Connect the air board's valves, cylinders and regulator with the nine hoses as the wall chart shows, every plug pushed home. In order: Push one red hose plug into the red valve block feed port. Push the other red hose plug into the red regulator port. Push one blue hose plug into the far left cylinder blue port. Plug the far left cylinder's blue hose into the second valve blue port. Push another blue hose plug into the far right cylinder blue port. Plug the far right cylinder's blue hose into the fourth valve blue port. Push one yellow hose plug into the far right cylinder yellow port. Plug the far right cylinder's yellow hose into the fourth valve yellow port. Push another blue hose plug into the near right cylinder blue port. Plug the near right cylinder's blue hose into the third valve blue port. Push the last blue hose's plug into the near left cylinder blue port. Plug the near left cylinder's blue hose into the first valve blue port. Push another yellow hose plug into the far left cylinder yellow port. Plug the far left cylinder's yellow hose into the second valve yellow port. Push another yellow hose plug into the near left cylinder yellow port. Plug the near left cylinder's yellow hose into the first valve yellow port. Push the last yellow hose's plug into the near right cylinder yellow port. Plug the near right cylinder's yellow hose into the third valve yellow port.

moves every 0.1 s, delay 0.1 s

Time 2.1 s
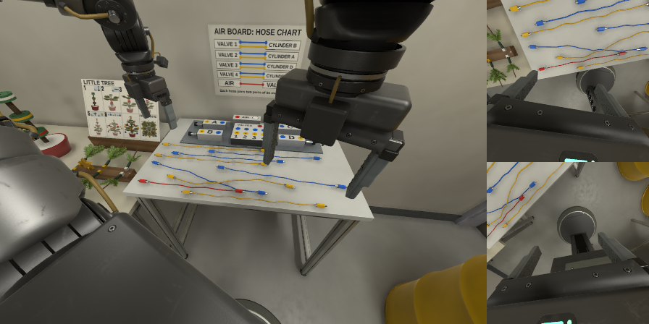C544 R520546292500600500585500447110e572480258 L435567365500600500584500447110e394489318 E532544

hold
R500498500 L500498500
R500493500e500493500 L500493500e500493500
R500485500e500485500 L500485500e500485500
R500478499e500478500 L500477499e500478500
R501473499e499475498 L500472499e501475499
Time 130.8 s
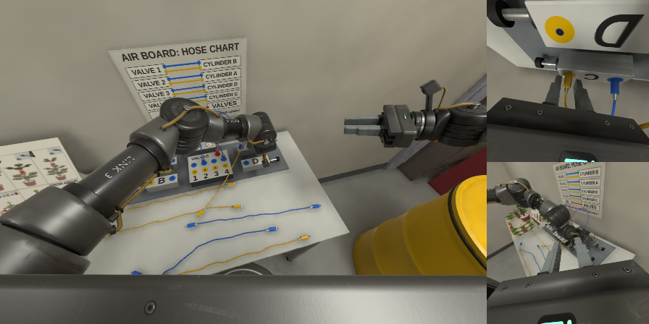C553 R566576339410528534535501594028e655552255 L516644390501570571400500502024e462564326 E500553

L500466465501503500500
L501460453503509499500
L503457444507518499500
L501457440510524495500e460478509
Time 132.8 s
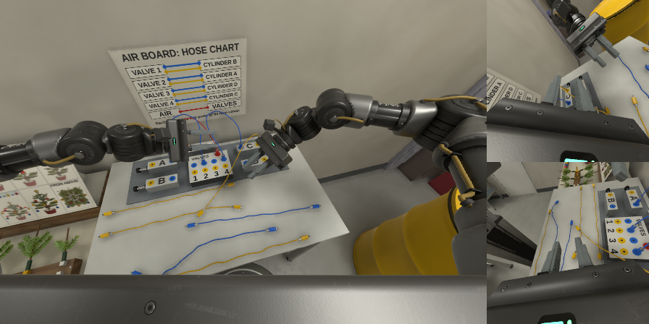C553 R494612322432559456445500584028e597558324 L474588341591528532508564424027e354564291 E500553

R437533485507472492500 L462481498455487484500
R439533486507476493500 L461480498459488486500
R440534486506481495500 L461481498467490488500
R449533488505489497500 L465484498477493492500
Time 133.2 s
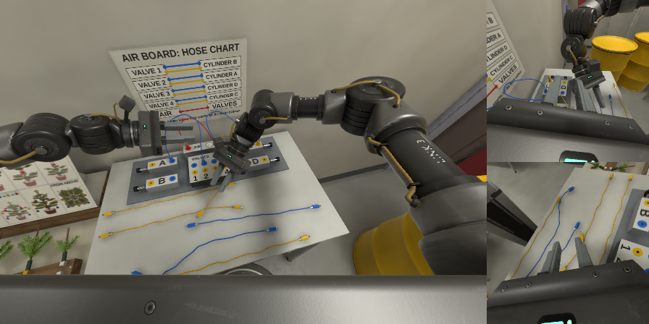C553 R470626317456569442421500561028e557556331 L459581341591528532530512405027e347557279 E500553

R460531491503494498500 L473486498487497495500
R474528494 L483490499494499498500
R486524496 L491494500
R494518497 L495497501
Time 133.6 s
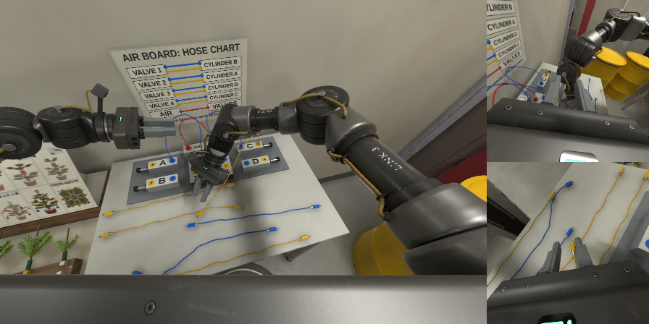C553 R458637314461571441417500556028e540561328 L450577341591528531533499406027e343555272 E500553

R498511498
R499506499
R500503500
hold
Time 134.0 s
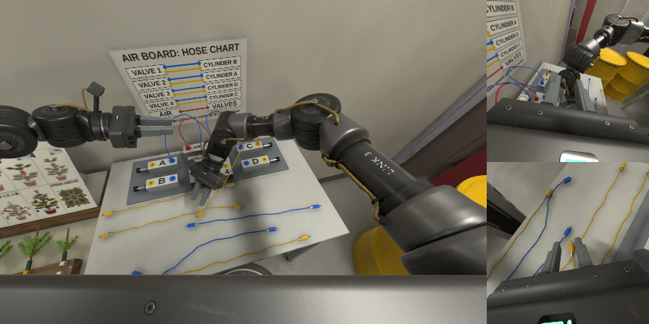C553 R457640314460571442418500557028e539563327 L449577341591528531533499406027e343555271 E500553

hold
hold
R500508498500501500493
R499517496500502501500
R498526494500504501500e503518498
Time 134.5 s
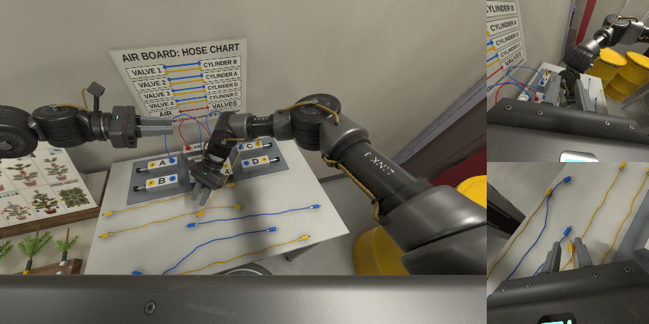C553 R457642313460571442418500557028e539566327 L449577341591528531533499406027e343555271 E500553

R498529494500505501500
R498530494500504500500
R499527496
R499522497
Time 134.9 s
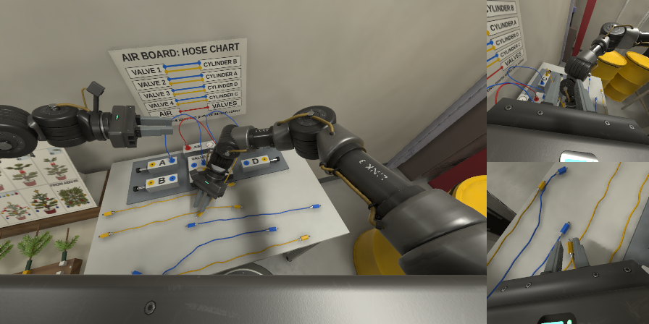C553 R456653311456570444421500561021e539573325 L449577341591528531533499406027e343555271 E500553

R499516499
R499510499
R500506500
hold
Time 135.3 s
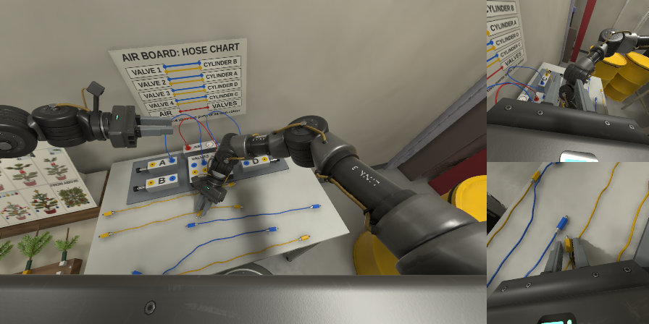C553 R456659310456570444421500561021e537576324 L449577341591528531533499406027e343555271 E500553

R501501500500500500480
hold
hold
hold
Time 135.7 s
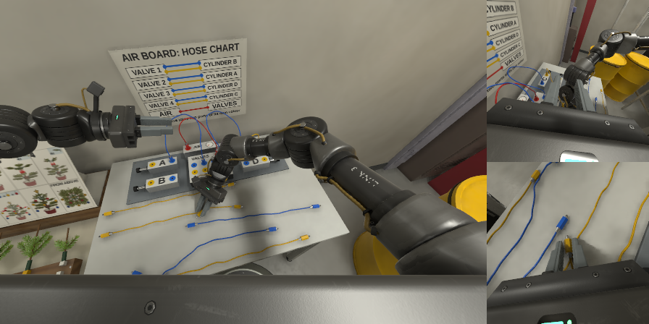C553 R456659311456570444421499561014e537576324 L449577341591528531533499406027e343555271 E500553

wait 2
R501495500
R501488500
R500479500
R500475500
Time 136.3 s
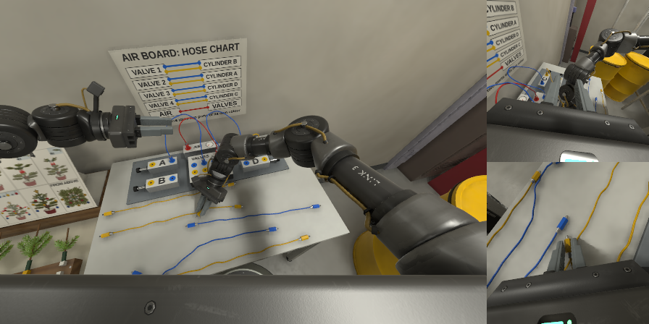C553 R456656311456570444421500561014e539574325 L449577341591528531533499406027e343555271 E500553

R500482500
R500492500
hold
hold
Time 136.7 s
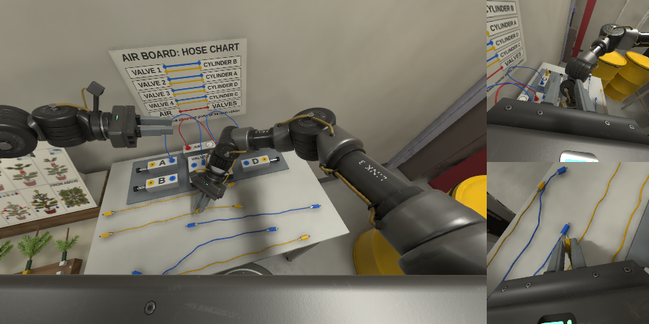C553 R456650311456570444421500561014e540571326 L449577341591528531533499406027e343555271 E500553

R501488501
R503475501501499501500
R509462505505493506500
R514458507509485512500
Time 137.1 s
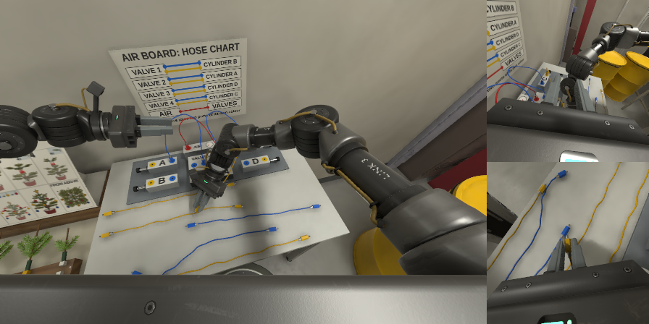C553 R456644311456571444421498561014e543566328 L449577341591528531533499406027e343555271 E500553

R518460510514476520500
R518466510519471526500e525465506
R517471511522472532500e534472506
R516472512524478535500
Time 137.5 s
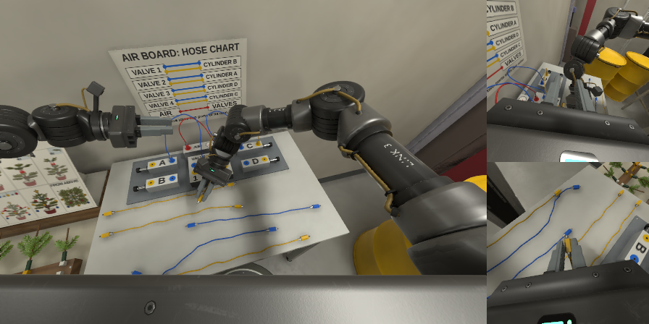C553 R463630315454570445411464529014e553553331 L449577341591528531533499406027e343555271 E500553

R517473514527488536500
R517473516531496535500
R517473519536502532500
R517474521540504526500
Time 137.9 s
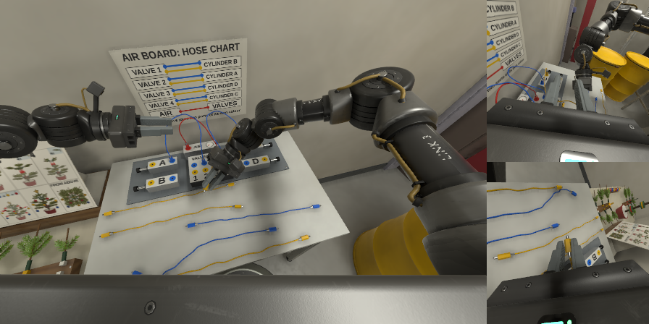C553 R469620320431562463436424493014e578552329 L449577341591528531533499406027e343555271 E500553

R517477524543506518500
R518480527546507510500e537492490 L499500499
R517485531547508501500e520489494
R515492535547508494500e503487499
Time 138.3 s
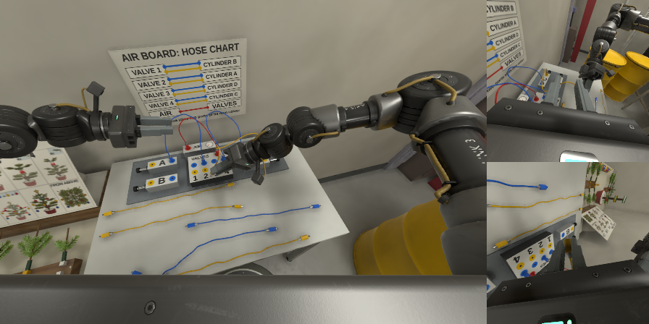C553 R476611330417555504450428452014e593549326 L449577341591528531533499406027e343555271 E500553

R510504538544509485500e482486505
R505514538539511477500
R501523535526517473500
R499528532516523473500
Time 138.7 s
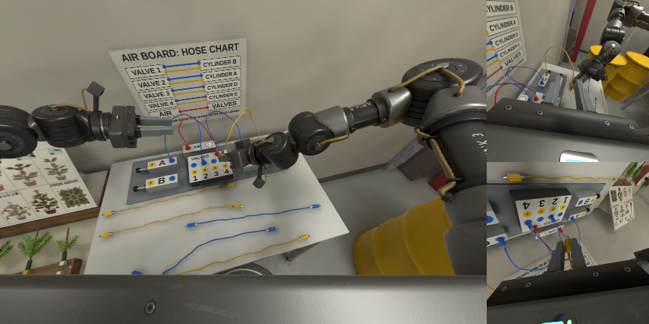C553 R480613344432558545432475431014e580542329 L449577341591528531533499406027e343555271 E500553

R498533531506528478500
R498540529498532484500
R499545524494529491500
R500543517495519496500
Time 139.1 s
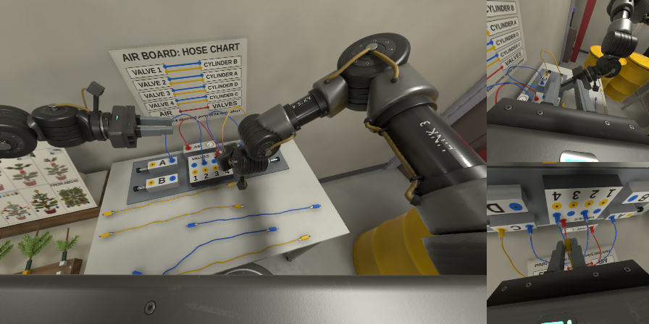C553 R480627355469569566409499459014e546542330 L449577341591528531533499406027e344555271 E500553

R501537511
R500528505
R499518502
R499511501
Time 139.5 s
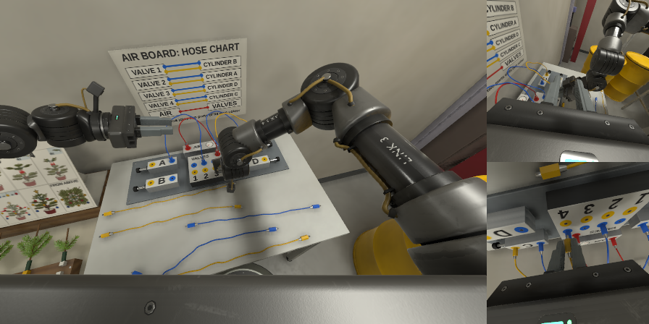C553 R479640359478571567405500469014e541551329 L449577341591528531533499406027e343555271 E500553

R499507500
R500503500
hold
hold
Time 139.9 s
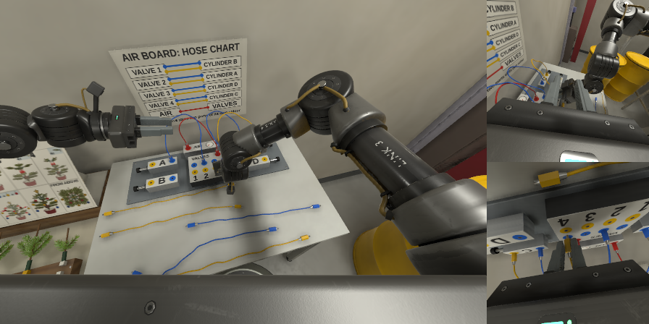C553 R479642359478571567405500469014e542553329 L449577341591528531533499406027e343555271 E500553

hold
hold
R500501500
R500503499
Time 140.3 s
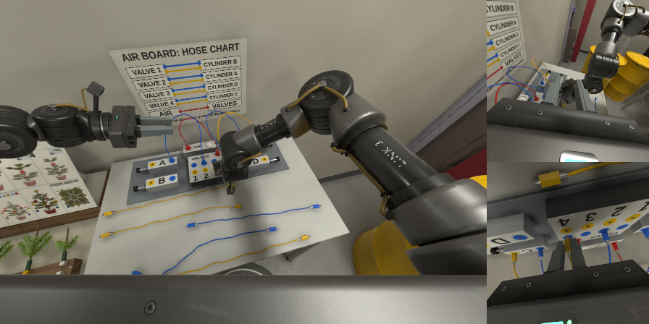C553 R479642359478571567405500469014e542553329 L449577341591528531533499406027e343555271 E500553

R500505499e503510499
R500506499e506513501
R501506500e506511501
R501506500e503508500
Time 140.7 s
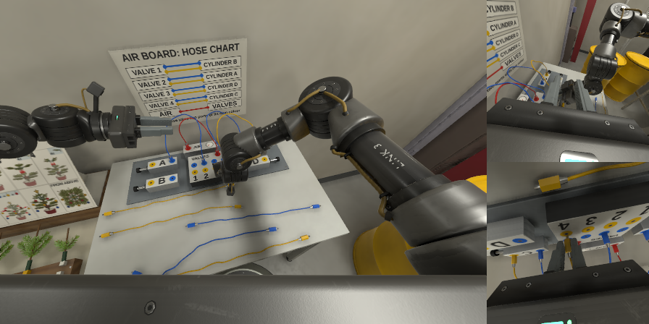C553 R479644359478571566405500469014e543557329 L449577341591528531533499406027e343555271 E500553

R501506500e501505500
R500506500
R500507500
R500508500
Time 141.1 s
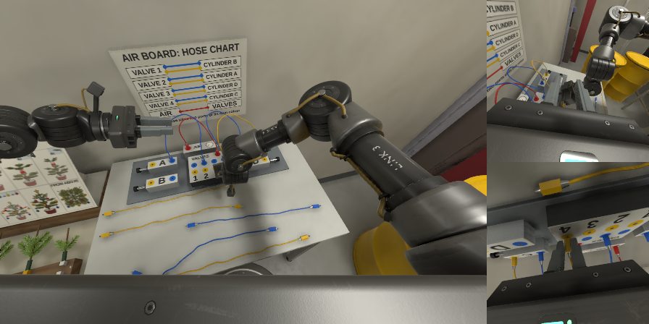C553 R479646359478571567405500469014e543558329 L449577341591528531533499406027e343555272 E500553

R500510500
R501511500
R501511500
R501512500
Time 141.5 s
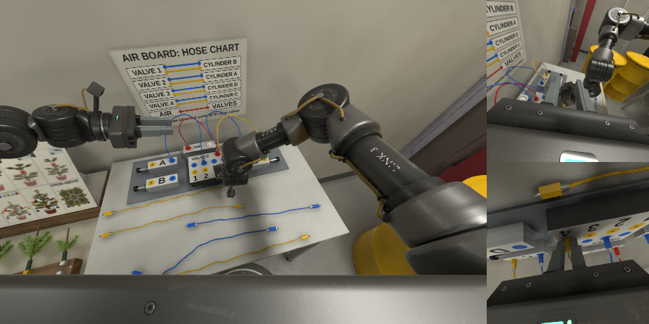C553 R479647360478570568405500469014e543559329 L449577341591528531533499406027e343555272 E500553

R500501501499500500500
R501500500498500499500
hold
hold
